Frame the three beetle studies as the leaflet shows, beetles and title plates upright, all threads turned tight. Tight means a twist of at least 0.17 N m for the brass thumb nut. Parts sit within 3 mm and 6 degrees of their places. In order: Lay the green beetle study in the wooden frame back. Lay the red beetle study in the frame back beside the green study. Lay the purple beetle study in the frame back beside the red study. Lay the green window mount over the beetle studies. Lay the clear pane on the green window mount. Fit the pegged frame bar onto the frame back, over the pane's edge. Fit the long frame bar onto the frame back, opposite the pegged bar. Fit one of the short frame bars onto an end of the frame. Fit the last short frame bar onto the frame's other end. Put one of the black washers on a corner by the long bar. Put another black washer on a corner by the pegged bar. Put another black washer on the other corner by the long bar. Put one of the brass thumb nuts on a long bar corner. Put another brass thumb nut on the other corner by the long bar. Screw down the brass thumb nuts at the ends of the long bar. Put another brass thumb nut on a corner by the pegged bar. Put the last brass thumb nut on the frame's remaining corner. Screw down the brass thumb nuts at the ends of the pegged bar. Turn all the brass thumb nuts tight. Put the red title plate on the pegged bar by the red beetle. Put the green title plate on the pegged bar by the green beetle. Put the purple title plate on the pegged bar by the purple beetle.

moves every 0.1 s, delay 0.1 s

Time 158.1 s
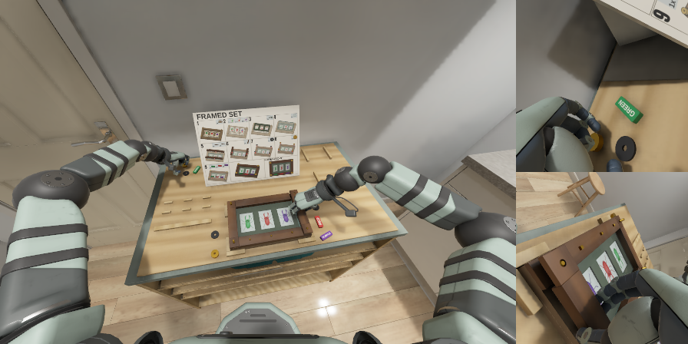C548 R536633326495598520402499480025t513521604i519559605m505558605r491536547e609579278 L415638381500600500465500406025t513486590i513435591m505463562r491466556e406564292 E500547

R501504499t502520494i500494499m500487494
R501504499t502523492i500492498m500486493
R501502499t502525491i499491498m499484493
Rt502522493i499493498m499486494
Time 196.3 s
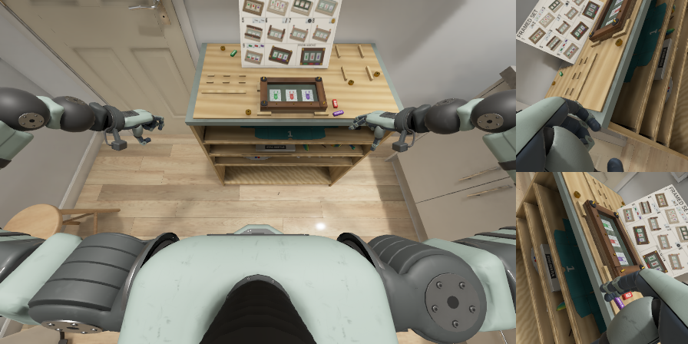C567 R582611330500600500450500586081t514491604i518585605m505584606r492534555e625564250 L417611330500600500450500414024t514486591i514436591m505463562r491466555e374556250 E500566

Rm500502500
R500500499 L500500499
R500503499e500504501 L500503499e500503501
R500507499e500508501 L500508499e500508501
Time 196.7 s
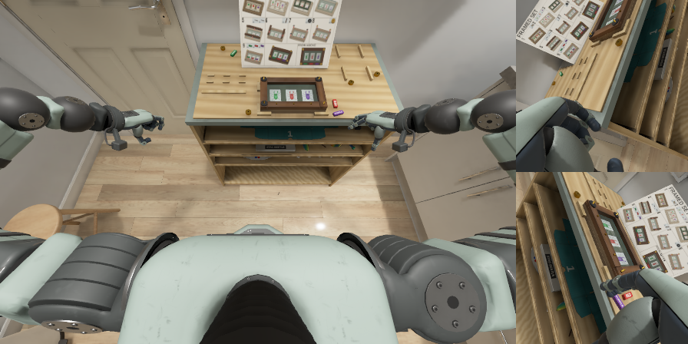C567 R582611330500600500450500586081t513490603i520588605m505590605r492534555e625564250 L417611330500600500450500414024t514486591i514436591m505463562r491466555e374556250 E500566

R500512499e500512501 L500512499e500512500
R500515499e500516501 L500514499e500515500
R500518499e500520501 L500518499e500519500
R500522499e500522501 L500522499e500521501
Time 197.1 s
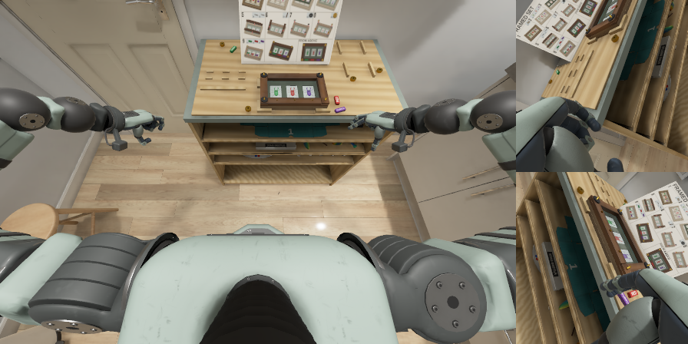C567 R582611330500600500450500586081t513490603i520588605m505590605r492534555e625564250 L417612330500600500450500414024t514486591i514436591m505463562r491466555e374556250 E500566

R500526499e500522500 L500526499e500522501
R500525499e500521500 L500525499e500521500
R500523499e500522500 L500523499e500521500
R500522499e500523501 L500522499e500522501
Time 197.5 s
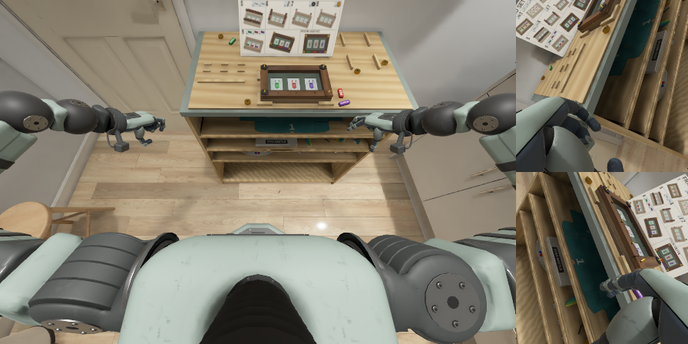C567 R582613330500600500450500586081t513490603i520588605m505590605r492534555e625563249 L417613330500600500450500414024t514486591i514436591m505463562r491466555e374555250 E500566

R500522499e500522501 L500522499e500522501
R500520499e500520501 L500520499e500520500
R500519499e500521501 L500520499e500520500
R500521499e500522501 L500521499e500521500
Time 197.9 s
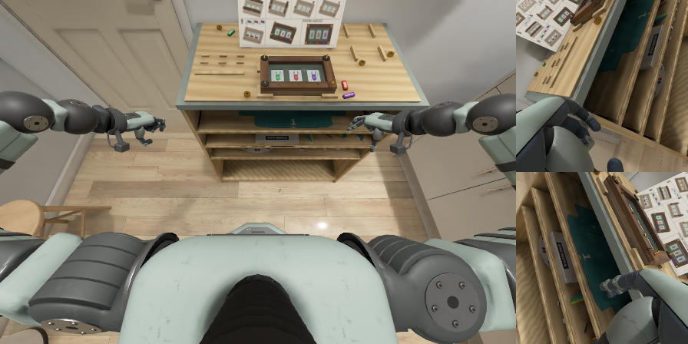C567 R582613330500600500450500586081t513490603i520588605m505590605r492534555e625563249 L418613330500600500450500414024t514486591i514436591m505463562r491466555e374556250 E500566

R500523499e500523501 L500522499e500522500
R500521500e500522501 L500521499e500522500
R500521499e500523501 L500521499e500522500
R500522499e500523501 L500522499e500522500
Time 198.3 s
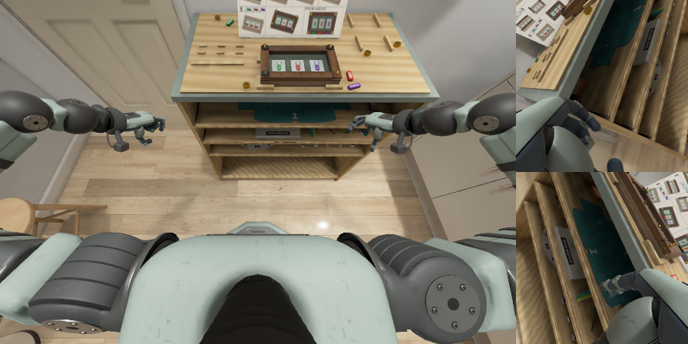C567 R582613330500600500450500586081t513490603i520588605m505590605r492534555e625563249 L418613330500600500450500414024t514486591i514436591m505463562r491466555e374555250 E500566

R500523499e500524501 L500523499e500523501
R500523499e500523501 L500523499e500523501
R500522499e500522501 L499521499e500521500
R500521499e500521501 L499521499e500520500
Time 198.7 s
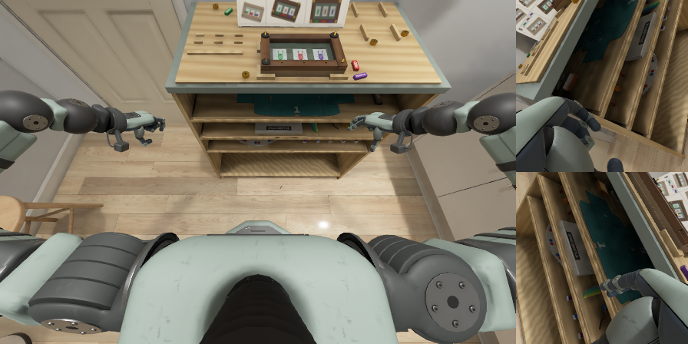C567 R582613330500600500450500586081t513490603i520588605m505590605r492534555e625563250 L418613330500600500450500414024t514486591i514436591m505463562r491466555e374556250 E500566

R500519499e500521501 L500520499e500520501
R500519499e500520501 L500519499e500519501
R500519499e500518501 L500518499e500518501
R500516500e500516501 L500516499e500516500
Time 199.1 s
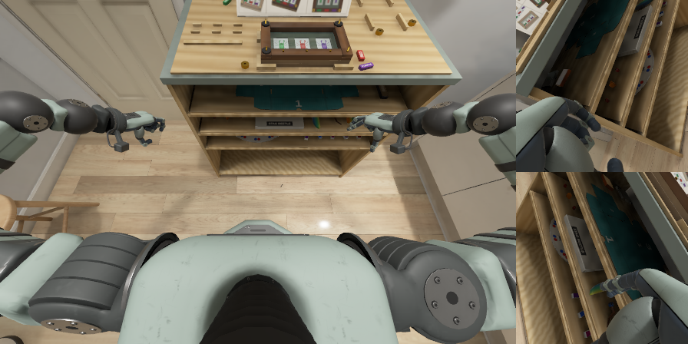C567 R582613330500600500450500586081t513490603i520588605m505590605r492534555e625564250 L417613330500600500450500414024t514486591i514436591m505463562r491466555e374556250 E500566

R500515500e500516501 L500516499e500516500
R500517499e500518501 L500517499e500517500
R500519499e500519501 L500519499e500518501
R500517499e500518501 L500517499e500517501
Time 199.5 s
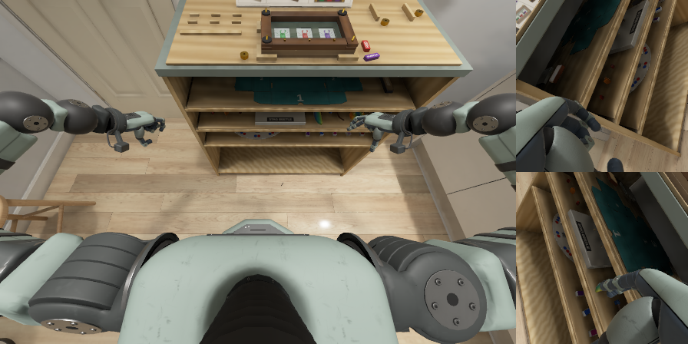C567 R582613330500600500450500586081t513490603i520588605m505590605r492534555e625565250 L417613330500600500450500414024t514486591i514436591m505463562r491466555e374557250 E500566

R500516499e500516501 L500516499e501516500
R500517499e500517500 L500517500e501517500
R500520499e500521501 L500520500e500520501
R499521499e500522501 L500521499e500521501
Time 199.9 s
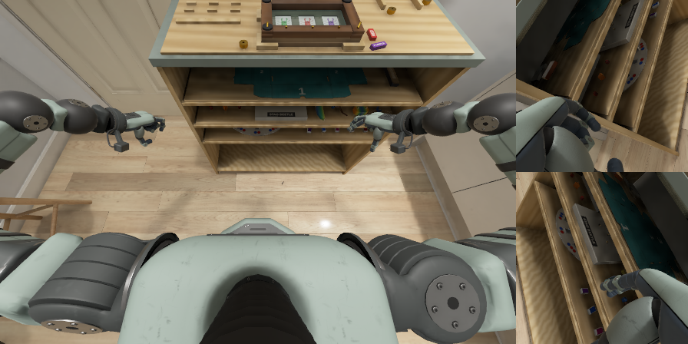C567 R582613330500600500450500586081t513490603i520588605m505590605r492534555e625564250 L417613330500600500450500414024t514486591i514436591m505463562r491466555e374557250 E500566

R500519499e500520501 L500519499e500519500
R500514500e500518501 L500515499e500518500
R500510500e500516502 L500510499e501515500
R500507499e500510501 L500506499e500509500
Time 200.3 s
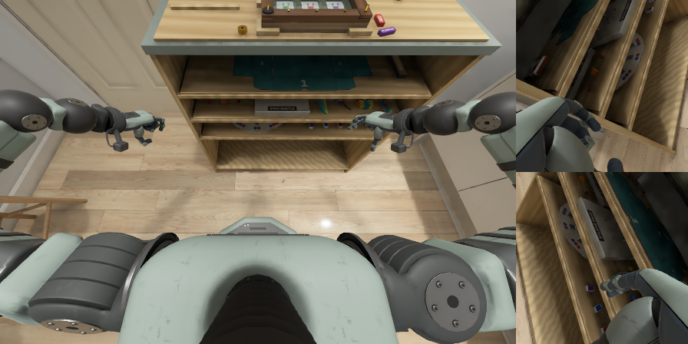C567 R582612330500600500450499586081t513490603i520588605m505590605r492534555e625563250 L417612330500600500450500414024t514486591i514436591m505463562r491466555e374556250 E500566

hold
hold
hold
hold
hold
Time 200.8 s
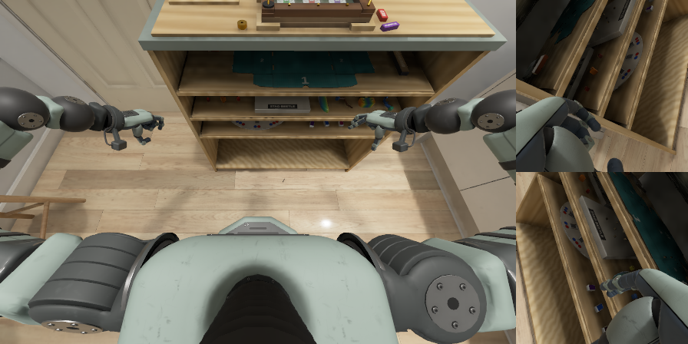C567 R582611330500600500450500586081t513490603i520588605m505590605r492534555e625564250 L417611330500600500450500414024t514486591i514436591m505463562r491466555e374556250 E500566

hold
R500502499 L500502500
R500506499e500507501 L500506500e500505501
R500510499e500512501 L500510499e500511500
R500514500e500516501 L500514499e500516500
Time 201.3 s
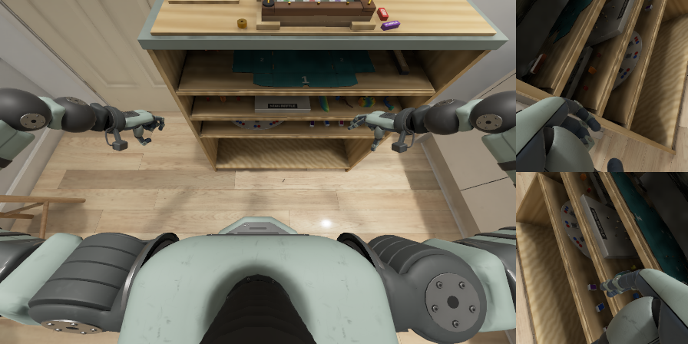C567 R582612330500600500450500586081t513490603i520588605m505590605r492534555e625563250 L417612330500600500450500414024t514486591i514436591m505463562r491466555e374555250 E500566

R500516500e500518501 L500517499e500518500
R500521499e500521501 L500521499e500521500
R500525499e500522500 L500524500e500522500
R500528499e500524500 L500528500e500524501
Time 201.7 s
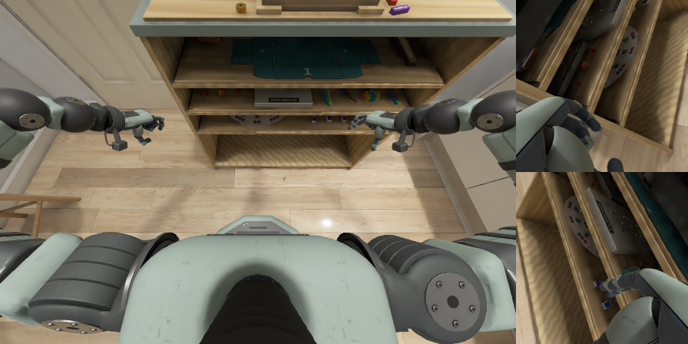C567 R582612330500600500450500586081t513490603i520588605m505590605r492534555e625563250 L417612330500600500450500414024t514486591i514436591m505463562r491466555e374555250 E500566

R500526500e500524500 L500527499e500524500
R500524499e500524501 L500524499e500523500
R500521500e500523501 L500521499e500522500
R500522499e500522501 L500521500e500522501
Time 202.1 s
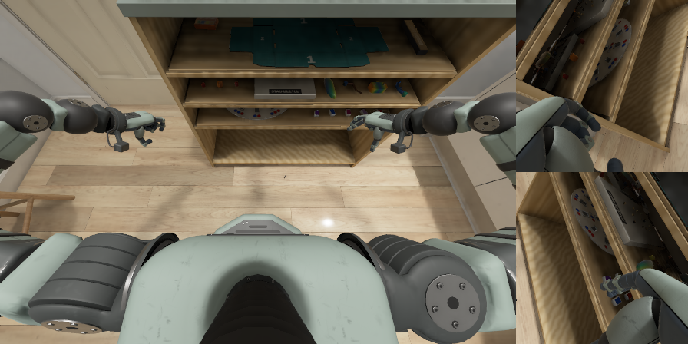C567 R582613330500600500450500586081t513490603i520588605m505590605r492534555e625563250 L418613330500600500450500414024t514486591i514436591m505463562r491466555e374555250 E500566

R500522500e500521501 L500522500e500522501
R500521499e500521501 L499521499e500521500
R500519499e500521501 L500519499e500520500
R500520499e500521500 L500520499e500520500
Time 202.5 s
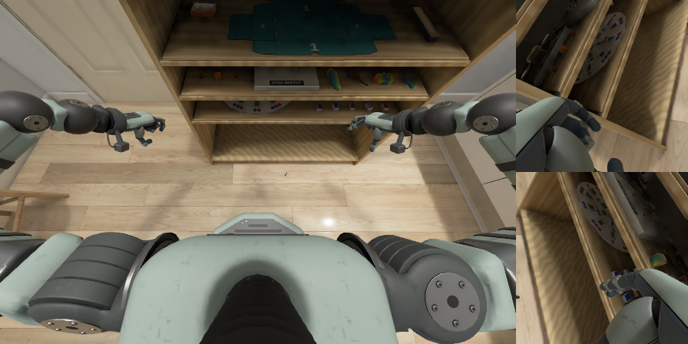C567 R582613330500600500450500586081t513490603i520588605m505590605r492534555e625563250 L417613330500600500450500414024t514486591i514436591m505463562r491466555e374556250 E500566

R500521500e500521501 L500521499e500520500
R500520500e500521501 L500520500e500520500
R500521500e500521501 L500521500e500521501
R500520499e500521500 L500521499e500521500
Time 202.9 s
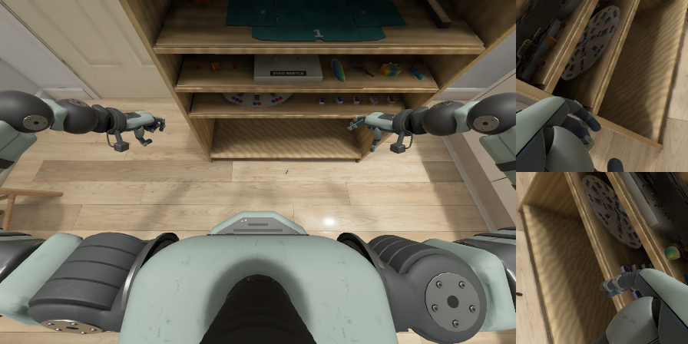C567 R582613330500600500450500586081t513490603i520588605m505590605r492534555e625563250 L417613330500600500450500414024t514486591i514436591m505463562r491466555e374555250 E500566

R500520499e500521500 L500520499e500521500
R500520499e500522501 L500520499e500521500
R500522500e500522501 L500522500e500521500
R500523500e500522501 L500523500e500522500
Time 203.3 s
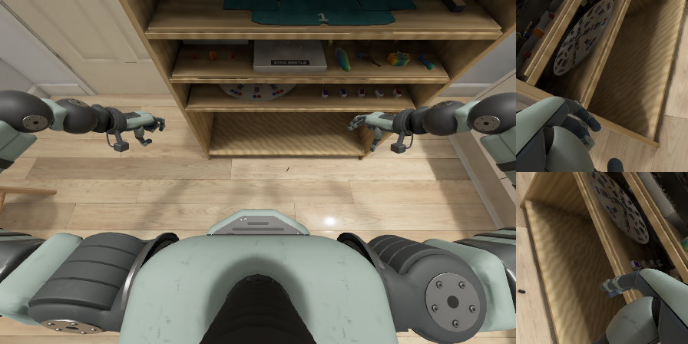C567 R582613330500600500450500586081t513490603i520588605m505590605r492534555e625563250 L417613330500600500450500414024t514486591i514436591m505463562r491466555e374555250 E500566

R500522500e500523501 L500522500e500523500
R500523499e500524500 L500522499e500523500
R500524499e500524500 L500523499e500523500
R500522500e500523500 L500523499e500523500
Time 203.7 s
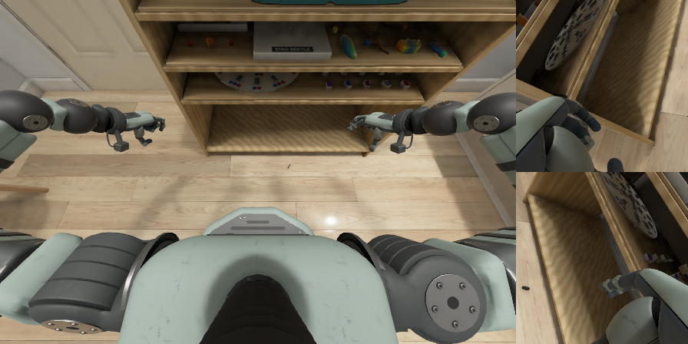C567 R582613330500600500450500586081t513490603i520588605m505590605r492534555e625563250 L417613330500600500450500414024t514486591i514436591m505463562r491466555e374555250 E500566

R500522500e500523501 L500523500e500523500
R500522499e500523501 L500522500e500523501
R500522499e500522500 L500521500e500522500
R500521499e500522500 L500521499e500522500
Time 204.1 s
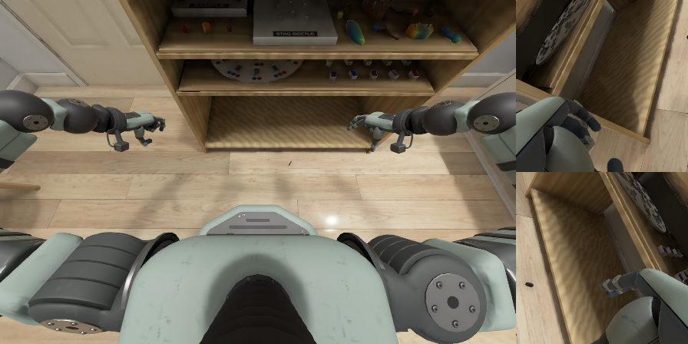C567 R582613330500600500450500586081t513490603i520588605m505590605r492534555e625563250 L417613330500600500450500414024t514486591i514436591m505463562r491466555e374555250 E500566

R499519500e500523501 L500520499e500522500
R500517500e500522502 L500517499e500521500
R500513500e500517501 L500512500e500515500
R500508499e500510500 L500508500e500509500
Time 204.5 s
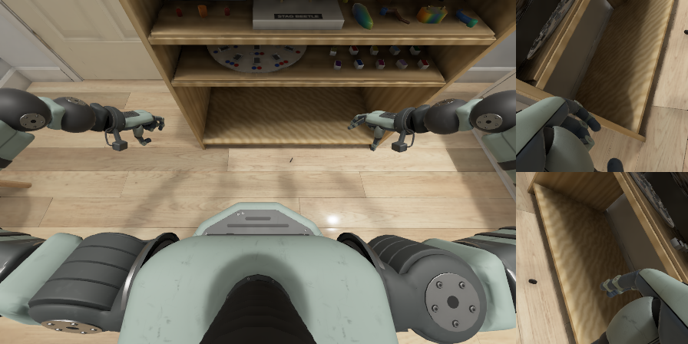C567 R582611330500600500450499586081t513490603i520588605m505590605r492534555e625563250 L417611330500600500450500414024t514486591i514436591m505463562r491466555e374555250 E500566

R500504499e500504500 L500504500
hold
R500500500
hold
hold
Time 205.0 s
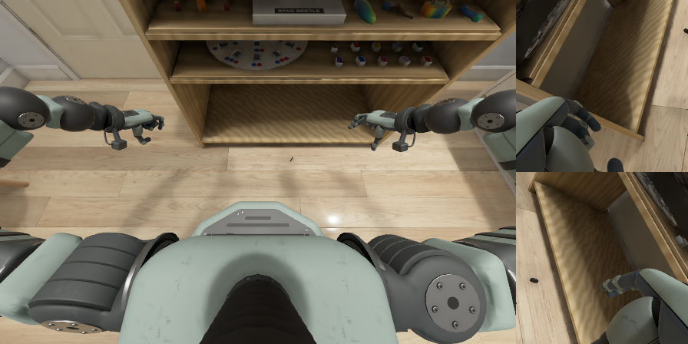C567 R582611330500600500450500586081t513490603i520588605m505590605r492534555e625564250 L417611330500600500450500414024t514486591i514436591m505463562r491466555e374556250 E500566

R499502500t500503501i500499500
R492509505500497500500t500508501i500496500m500496500
R483519510500495500500t500511501i500493500m500493500
R474528515500492500500t500512501i501492500m500490500
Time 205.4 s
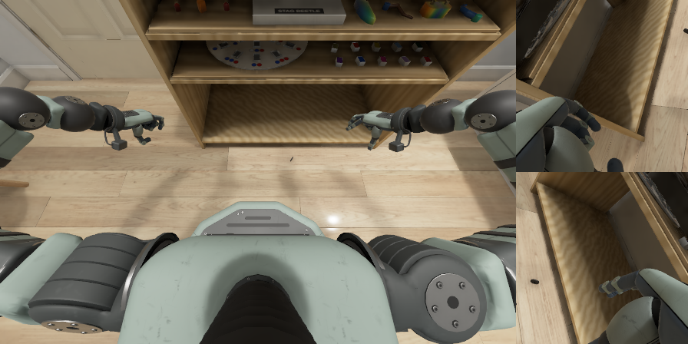C567 R580614331500600500447500585078t513494605i519583606m505588605r492534555e625564251 L417611330500600500450500414024t514486591i514436591m505463562r491466555e374556250 E500566

R469534518501491500500t500511500i501493499m500489500
R467537520501490500500t500511500i500493499m500488500
R466538520500490500500t500510500i500492500m500488500
R466538520500490500500t500505500i500490500m500488500
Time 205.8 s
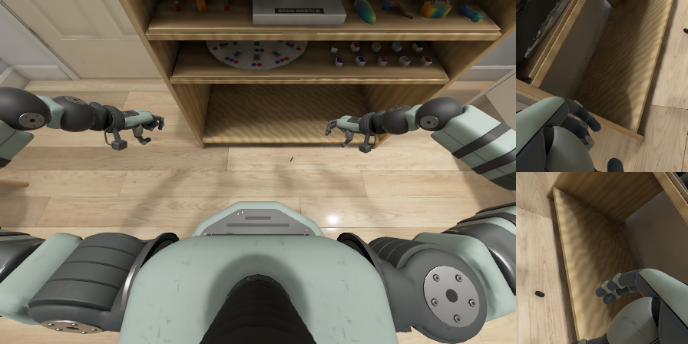C567 R569626338500600500438500579057t513506605i520575606m505576605r492534555e622565264 L417611330500600500450500414024t514486591i514436591m505463562r491466555e374556250 E500566

R466538520500490500500t500504500i500495500m500495500e480515538 Le500499500
R467538520501489500500t500503500i500496500m500495500e477520536
R467538519501490500500i500497500m500497500e474518535
R471537517501491500500t500501500i500498500m500498500e473518532
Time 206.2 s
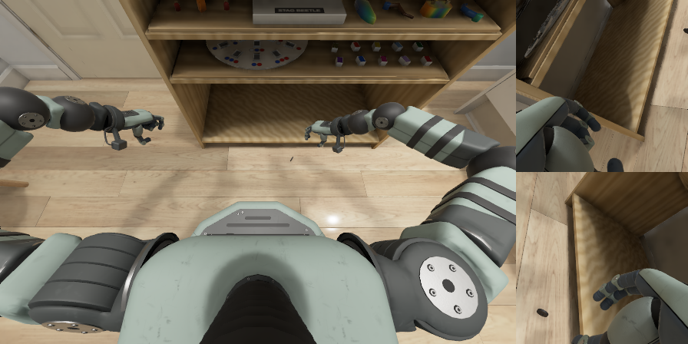C567 R552644348500600500425500567041t513513605i520567606m505566605r492534555e613570280 L417611330500600500450500414024t514486591i514436591m505463562r491466555e374556250 E500566

R476536514500493500500t500506499i500495499m500496499r500500498
R484534510500495500500t500500499i500499500m500499500r500500501
R490529506501497500500t500501500r500500501
R495529503i500501500r500500501
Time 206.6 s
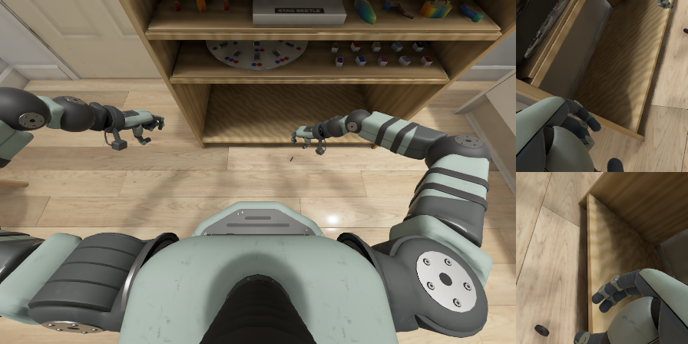C567 R543659353500600500419500559034t513516604i520563605m505563605r492534555e603577291 L418611330500600500450500414024t514486591i514436591m505463562r491466555e374556250 E500566

R498530501t500499500
R500531500500500500500
R500531500
R500528500e490520501
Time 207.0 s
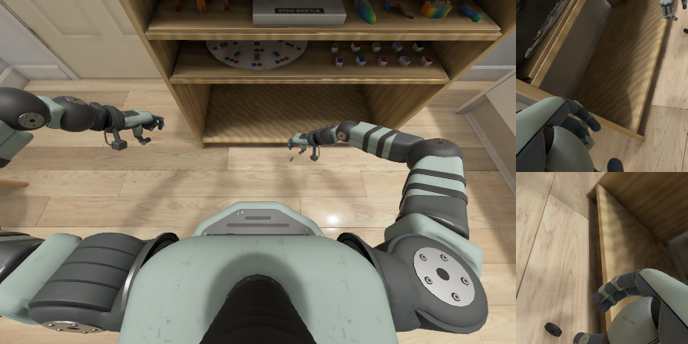C567 R542672354500600500419500559036t513515604i520564605m505563605r492534556e598584293 L418611330500600500450500414024t514486591i514436591m505463562r491466555e374556250 E500566

R500523499
R500514499
hold
hold
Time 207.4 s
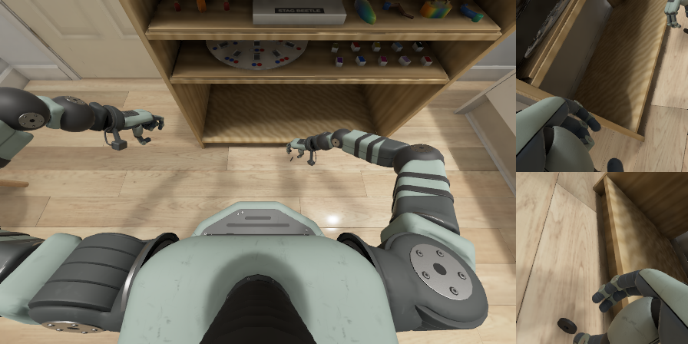C567 R542681354500600500419500559036t513515604i520564605m505563605r492534555e595590294 L418611330500600500450500414024t514486591i514436591m505463562r491466555e374556250 E500566

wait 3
R500499501
R500499502
R500499501
hold
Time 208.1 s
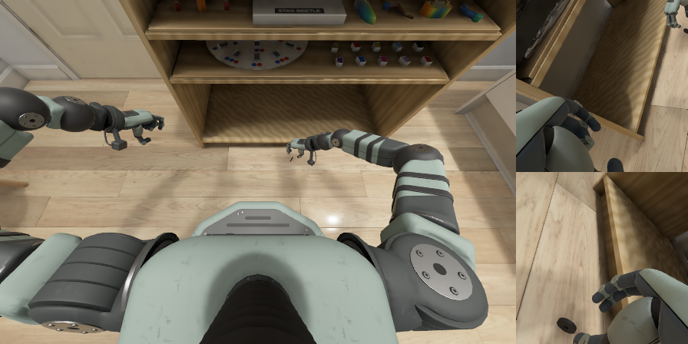C567 R542680354500600500419500559036t513515604i520564605m505563605r492534555e594590294 L418611330500600500450500414024t514486591i514436591m505463562r491466555e374556250 E500566

hold
R499508501500497500500t500503500i500497500m500496500
R498517502500494501500t500505500i500495500m500495500
R498520502500495501500m500496500
